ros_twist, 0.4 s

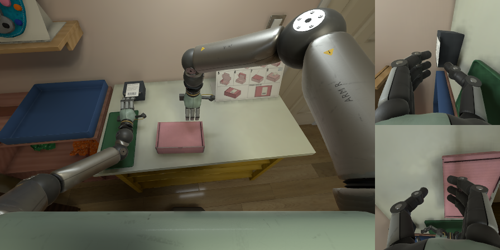R 606 -21 132, 9 1 -100, -100 -2 -9, 40, tips 0 -29 145, 23 28 147, 0 28 147, -23 28 147. L 719 323 82, 99 11 -6, -6 -1 -100, 26, tips 0 23 145, 23 -21 146, 0 -21 146, -23 -21 147. Base. Head 0 55. Camera 128 1 709, 57 0 -82, 0 -100 0

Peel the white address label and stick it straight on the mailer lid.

right_twist: {linear: {x: 0.005, y: -0.006, z: 0.002}, angular: {x: 0.00, y: 0.00, z: 0.00}}
right_gripper: {position: 0.040}
right_thumb: {thumb_x: 0.000, thumb_y: 0.000, thumb_z: 0.000}
right_index: {index_x: 0.000, index_y: 0.000, index_z: 0.000}
right_middle: {middle_x: 0.000, middle_y: 0.000, middle_z: 0.000}
right_ring: {ring_x: 0.000, ring_y: 0.000, ring_z: 0.000}
left_twist: {linear: {x: 0.009, y: 0.007, z: -0.004}, angular: {x: -0.01, y: 0.01, z: 0.02}}
left_gripper: {position: 0.026}
left_thumb: {thumb_x: 0.000, thumb_y: 0.000, thumb_z: 0.000}
left_index: {index_x: 0.000, index_y: 0.000, index_z: 0.000}
left_middle: {middle_x: 0.000, middle_y: 0.000, middle_z: 0.000}
left_ring: {ring_x: 0.000, ring_y: 0.000, ring_z: 0.000}
cmd_vel: {linear: {x: 0.000, y: 0.000}, angular: {z: 0.000}}
head: {pan: 0.00, tilt: 0.00}
